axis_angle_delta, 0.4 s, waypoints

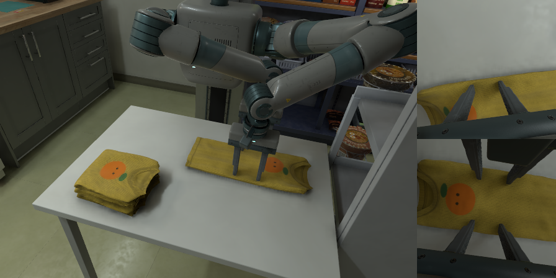R 376 231 24, 9 0 -100, 1 -100 0, 60. L 500 231 24, -8 0 -100, 0 -100 0, 60. Base. Camera 1128 258 612, -77 -19 -60, -28 96 5

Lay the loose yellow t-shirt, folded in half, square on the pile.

right position: 0.1 0.0 -0.4
left position: 0.0 0.0 -0.5
base: 0.0 0.0 0.0
